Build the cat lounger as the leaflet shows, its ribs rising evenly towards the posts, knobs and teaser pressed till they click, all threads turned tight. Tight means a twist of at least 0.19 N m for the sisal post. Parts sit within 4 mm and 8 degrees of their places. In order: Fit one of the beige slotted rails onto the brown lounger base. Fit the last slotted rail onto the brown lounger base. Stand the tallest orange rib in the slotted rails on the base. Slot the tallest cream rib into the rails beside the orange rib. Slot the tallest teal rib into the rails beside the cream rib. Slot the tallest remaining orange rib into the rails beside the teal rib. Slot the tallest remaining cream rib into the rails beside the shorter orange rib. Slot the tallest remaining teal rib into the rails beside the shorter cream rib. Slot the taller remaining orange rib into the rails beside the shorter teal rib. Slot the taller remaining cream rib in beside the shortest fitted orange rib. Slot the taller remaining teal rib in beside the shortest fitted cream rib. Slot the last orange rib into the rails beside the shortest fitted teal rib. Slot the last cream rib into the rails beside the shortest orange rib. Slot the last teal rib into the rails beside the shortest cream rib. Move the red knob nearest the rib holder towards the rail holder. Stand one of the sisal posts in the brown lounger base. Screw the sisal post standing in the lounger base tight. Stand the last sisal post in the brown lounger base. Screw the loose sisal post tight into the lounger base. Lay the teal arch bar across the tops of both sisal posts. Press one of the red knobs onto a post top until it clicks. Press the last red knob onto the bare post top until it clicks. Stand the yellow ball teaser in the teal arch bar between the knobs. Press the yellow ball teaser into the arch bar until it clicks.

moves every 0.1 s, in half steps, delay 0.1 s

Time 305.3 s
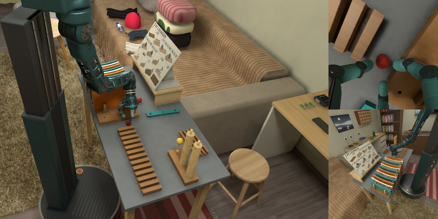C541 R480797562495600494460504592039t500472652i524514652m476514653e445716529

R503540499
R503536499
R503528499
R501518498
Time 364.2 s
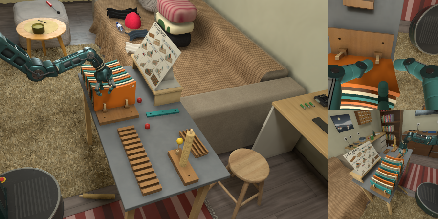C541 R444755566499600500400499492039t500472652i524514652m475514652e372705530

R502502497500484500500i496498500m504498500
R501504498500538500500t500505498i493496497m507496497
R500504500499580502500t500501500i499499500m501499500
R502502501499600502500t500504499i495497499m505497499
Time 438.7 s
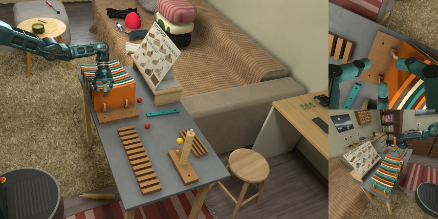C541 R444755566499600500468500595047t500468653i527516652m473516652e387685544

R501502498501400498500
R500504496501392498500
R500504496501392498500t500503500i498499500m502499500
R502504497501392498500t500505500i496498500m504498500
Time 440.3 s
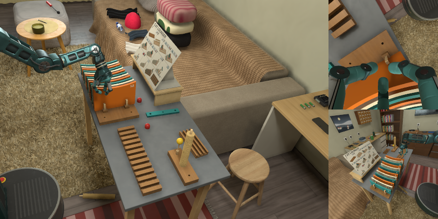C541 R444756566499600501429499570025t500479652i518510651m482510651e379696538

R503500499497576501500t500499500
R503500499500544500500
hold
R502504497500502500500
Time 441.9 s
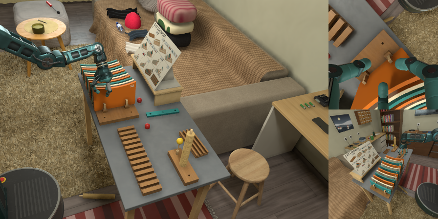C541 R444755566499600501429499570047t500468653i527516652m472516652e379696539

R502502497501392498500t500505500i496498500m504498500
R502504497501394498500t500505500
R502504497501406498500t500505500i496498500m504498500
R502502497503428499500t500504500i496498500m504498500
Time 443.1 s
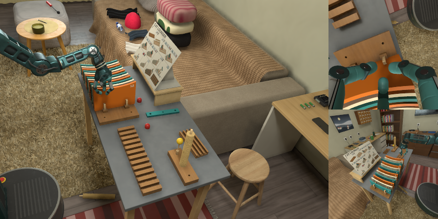C541 R444756566499600501416499555023t500479652i517510651m483510651e377699536

R503502499497594501500
R503500499497574501500m499501500
R501500498500544500500
R501502498500518500500
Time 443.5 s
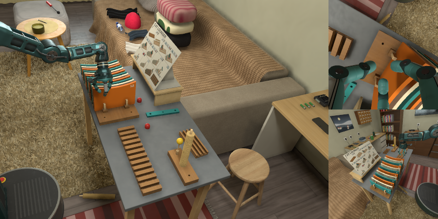C541 R444756566499600500468500595030t500477652i520512653m480512653e387685544

hold
hold
R503502499500498500500t500497500i502501500m498501500
Rt500492500i507504500m493504500
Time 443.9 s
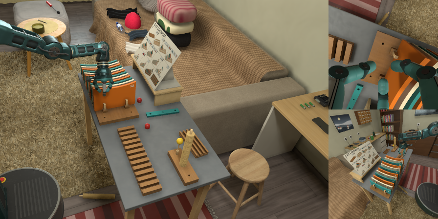C541 R444755566499600500476500597030t500477653i520512653m480512652e389682545

R503504499500498500500t500491500i507504500m492504500
R501504498500494500500t500494500
R501504498502472501500
R501502498502446501500
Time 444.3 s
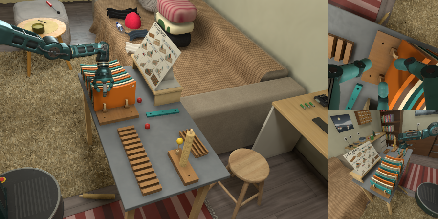C541 R444755566500600500474500597046t500468653i527515653m473516652e388683545

R501504498500418500500
R501502498501400498500
R499504497501392498500
R500502496501390498500t500503500i497498500m502499500
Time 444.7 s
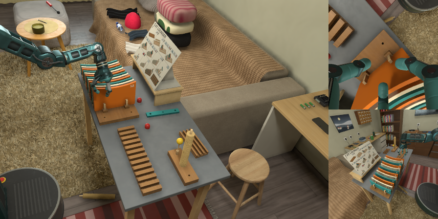C541 R444756566499600500429499571048t500468653i528516653m472516652e379696539

R502502497501390498500t500505500i495497500m504498500
R504502498503394499500t500505500
R504504498501406498500t500505500i495497500m504498500
R504504498501430498500t500505500m504498500
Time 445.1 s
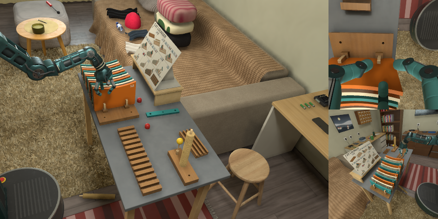C541 R444755566499600500400499501039t500472653i524514653m475515652e372705530

R502504497500484500500t500503500m504498500
R501502498501540503500t500505498i493496497m506497498
R500504500499580502500t500501500i499500500m502499500
R500502500500600500500t500499500
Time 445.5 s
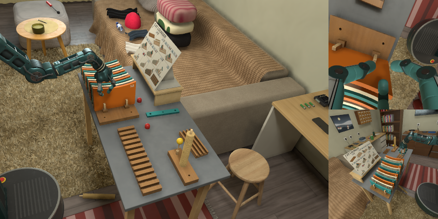C541 R444756566499600500401499485029t500477652i519511652m480512652e372706528

R501502498498608499500t500498501
R503502499497610501500
R504502500499610502500
R503502499499608502500
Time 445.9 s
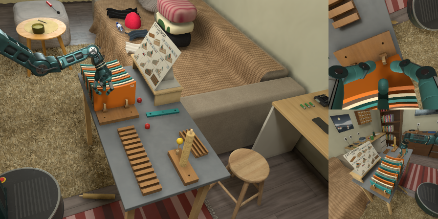C541 R444756566499600501416499555029t500477652i520511653m480512652e377699536

R504500498497594501500
R504500498497574501500
R503500499500544500500
R501502498500518500500
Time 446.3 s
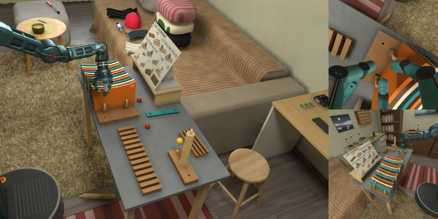C541 R444756566499600500468500595029t500476653i520511653m480512652e387685544

hold
hold
R501504498500498500500t500498500i503502500m498501500
Rt500492500i508504500m493504500
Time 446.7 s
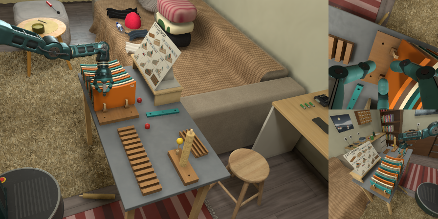C541 R444755566500600500476500597029t500476653i520511653m480512652e389682545

R501504498500498500500t500492500i508504500m492504500
R503502499500494500500t500494500
R503502499502472501500
R503502499502446501500
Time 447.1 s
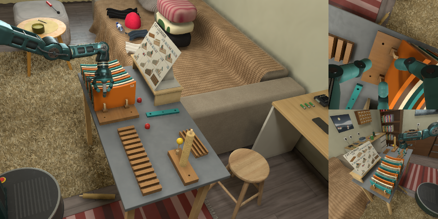C541 R444756566500600500474500597046t500468653i527516653m473516652e388684545

R501504498500418500500
R501502498501400498500
R499504497501392498500
R500504496501392498500t500503500i497498500m502499500
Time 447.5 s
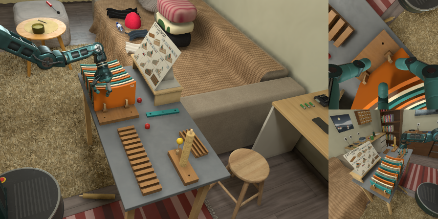C541 R444755566499600500429499570048t500468653i528516653m472516652e379696539

R502504497501392498500t500505500i495497500m504498500
R502502497501392498500t500505500m504498500
R502502497501406498500t500505500i495497500m504498500
R503502499503430499500t500505500m504498500
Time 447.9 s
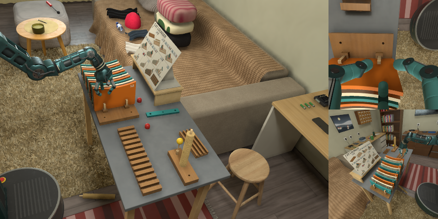C541 R444755566499600500400499501040t500472653i524514653m475514652e372705530

R503502499502484501500t500501500m501500500
R501504498499538502500t500505498i493496497m507496498
R501504498499580502500t500501500i499500500m502499500
R501502498500600500500t500503499i496498499m503498499
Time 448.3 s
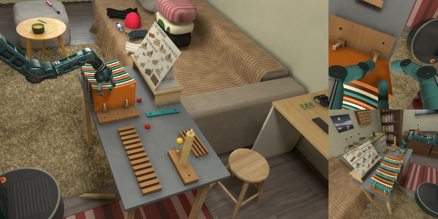C541 R444755566499600500401499484031t500476652i519511652m478512652e372706528

R503502499498610499500t500499501i502501501m499501501
R502502501497610501500
R503502499499610502500
R503502499499606502500
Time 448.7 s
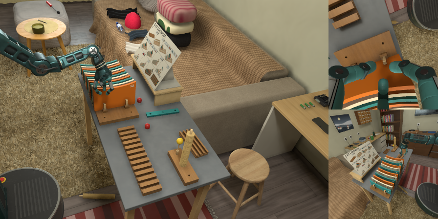C541 R444756566499600501417499555028t500477652i519511652m480512652e377699536

R504502498497594501500
R503500499497576501500
R501500498500544500500
R501502498500518500500
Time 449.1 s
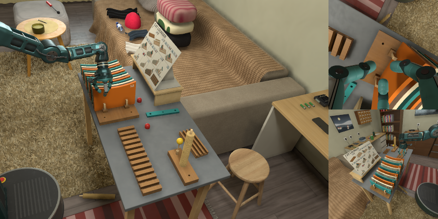C541 R444756566499600500469500595029t500477653i519511652m480512652e387685544

hold
hold
R493508491502498501500t500497500i503502500m498501500
R482514483503500502500t500492500i508504500m493504500
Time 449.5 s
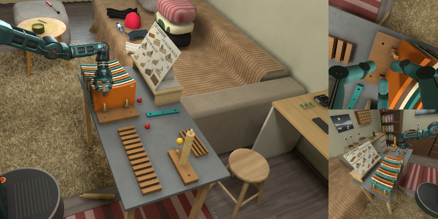C541 R444755566500600500476500597029t500477653i519511652m480512652e389683545

R464524467506502501500t500487500i512507500m489507500
R450528455509502501500t500484500i515508500m486508500
R436534444512504503500t500483500i516509500m485509500
R430536441514504504500t500485500i514508500m486508500
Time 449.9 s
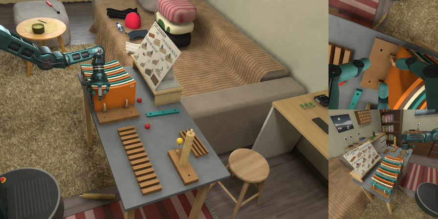C541 R437759561499600504477496597055t500464653i531518652m469518653e380696537

R427538439514504504500
R428534441514504504500
R432526446512506503500
R437518454511504502500
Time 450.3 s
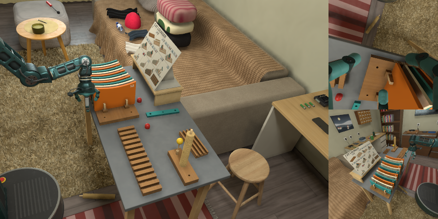C541 R422766549497599514480485597084t500449653i544525652m456525653e364711523

R450514466508504502500
R468510476505502503500
R487506487
hold
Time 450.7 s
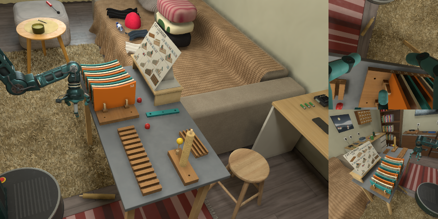C541 R411768542497598520483479596085t500449653i544526652m456526653e353716516

hold
hold
hold
R501504498
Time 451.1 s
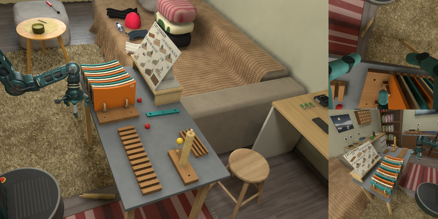C541 R411768541496598521483479596085t500449653i544526652m456526653e352717515

R501508498e501506503
R503516499e501514503
R503524499e501522503
R503530499e501528503
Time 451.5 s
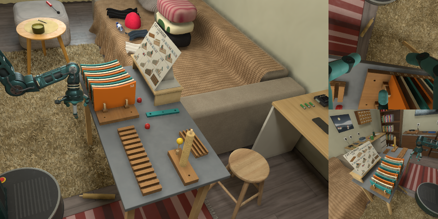C541 R411770541496598521483479596085t500449653i544526652m456526653e352718515

R501536498e499534502
R501542498e499540502
R501550498e499544502
R501556498e499546502
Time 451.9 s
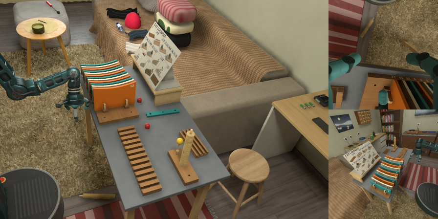C541 R411776541496598520483479596085t500449653i544526652m456526653e352725515

R501558498e499546502
R501554498e499544502
R503546499e499542502
R503544499e501542503
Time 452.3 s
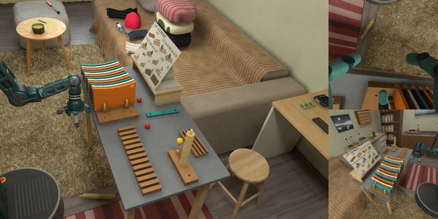C541 R411788541496598520483479596085t500449653i544526652m456526653e352734515

R501544498e501544503
R501546498e499544502
R501544498e499544502
R503546499e501544503
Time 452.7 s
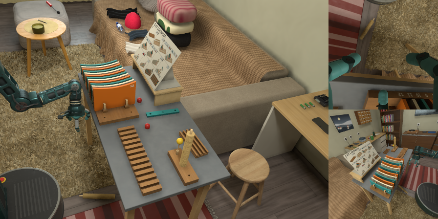C541 R411796541496598520483479596085t500449653i544526652m456526653e352743515

R501548498e499544502
R501548498e499542502
R501544498e499542502
R503542499e501542503
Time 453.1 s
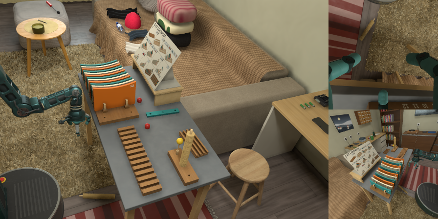C541 R411806541496598520483479596085t500449653i544526652m456526653e352752515

R503546499e501544503
R501548498e499544502
R500546500e499544502
R500546500e499544502
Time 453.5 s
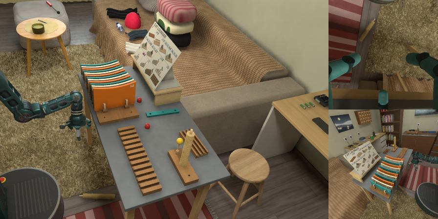C541 R411815541496598520483479596085t500449653i544526652m456526653e352761515

R501546498e501544503
R501546498e502544501
R503548499e502544501
R503546499e501544503
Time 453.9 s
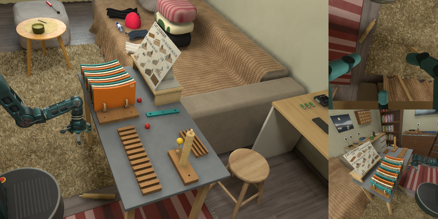C541 R411823541496598520483479596085t500449653i544526652m456526653e352770515

R501548498e500544500
R501548498e500544500
R501546498e499544502
R503544499e501544503
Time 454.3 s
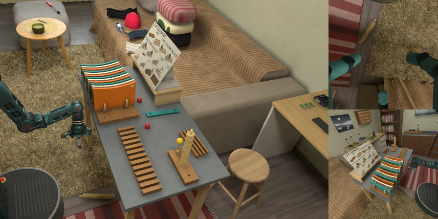C541 R411833541496598520483479596085t500449653i544526652m456526653e352780515

R503548499e499544502
R501548498e499544502
R500546500e499544502
R500546500e499544502
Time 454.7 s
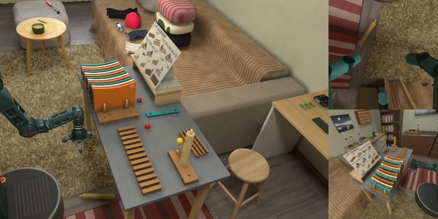C541 R411842541496598521483479596085t500449653i544526652m456526653e352789515

R501546498e500544500
R501546498e500544500
R501548498e500544500
R501548498e501544503
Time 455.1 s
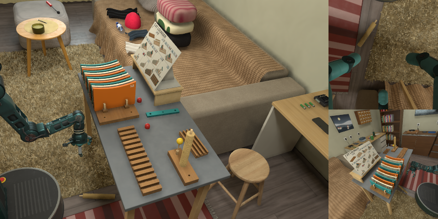C541 R411851541496598521483479596085t500449653i544526652m456526653e352798515

R501546498e502544501
R503540499e502544501
R502534501e502544501
R502526501e501534503
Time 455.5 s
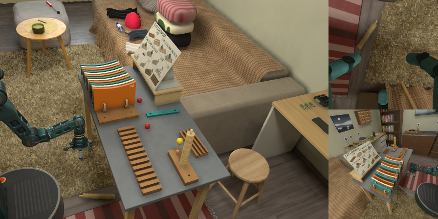C541 R411860541496598520483479596085t500449653i544526652m456526653e352807515

R500520500e502520501
R501514498e500508500
hold
hold
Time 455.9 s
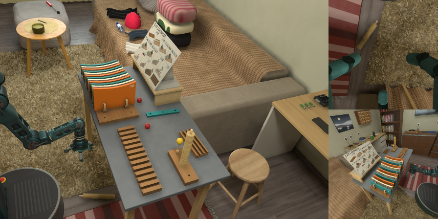C541 R411863541496598520483479596085t500449653i544526652m456526653e352812515

hold
hold
R500508500
R500516500e502512501
R501524498e502522501
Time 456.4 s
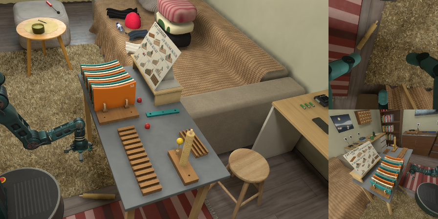C541 R411864541496598520483479596085t500449653i544526652m456526653e352812515

R501530498e502530501
R503534499e502532501
R502542501e502538501
R503548499e500542500
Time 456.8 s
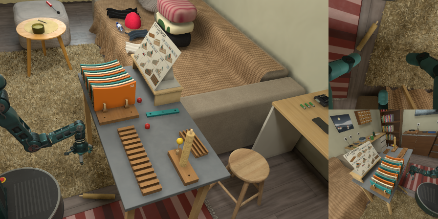C541 R411870541496598520483479596085t500449653i544526652m456526653e352818515

R501554498e500544500
R501558498e500544500
R500552500e499544502
R500546500e500544500
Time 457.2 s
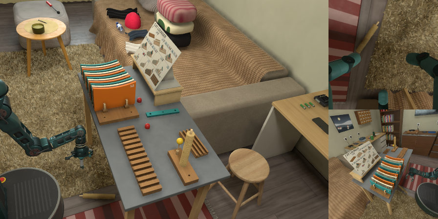C541 R411881541496598520483479596085t500449653i544526652m456526653e352827515

R501544498e500544500
R501546498e500544500
R503546499e500544500
R502548501e500544500
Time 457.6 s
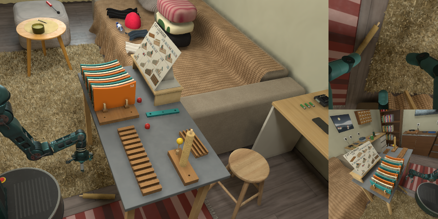C541 R411890541496598521483479596085t500449653i544526652m456526653e352836515

R500548500e500544500
R500546500e500544500
R501548498e500544500
R503546499e502544501
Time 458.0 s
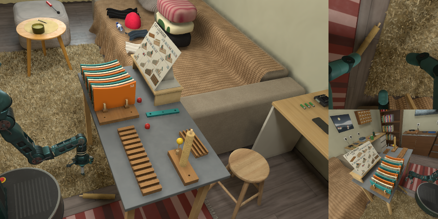C541 R411899541496598521483479596085t500449653i544526652m456526653e352845515

R501544498e502544501
R500546500e500544500
R500548500e500544500
R500546500e500544500
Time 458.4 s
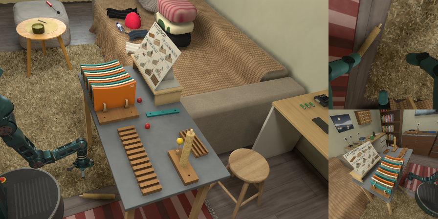C541 R411908541496598520483479596085t500449653i544526652m456526653e352854515

R501548498e500544500
R501548498e500544500
R500546500e502544501
R502546501e502544501
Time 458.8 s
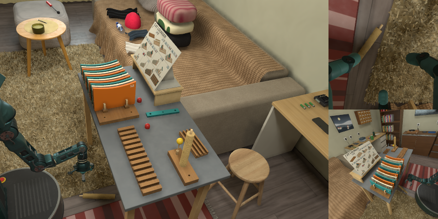C541 R411918541496598520483479596085t500449653i544526652m456526653e352863515

R502546501e502544501
R501548498e500544500
R501548498e500544500
R501546498e500544500
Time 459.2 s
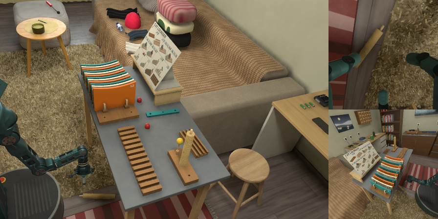C541 R411927541496598520483479596085t500449653i544526652m456526653e352872515

R500544500e502544501
R500546500e500544500
R500546500e500544500
R502548501e500544500
